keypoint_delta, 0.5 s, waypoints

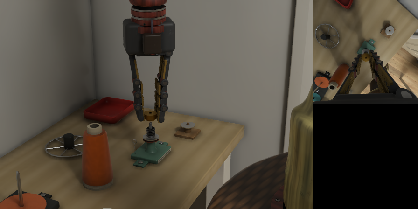R -19 397 949, -1 100 0, 98 0 17, 24. Base. Camera 496, -1 38 93, 100 1 0

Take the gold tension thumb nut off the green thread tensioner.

R467491531505501517495501483 B500500500
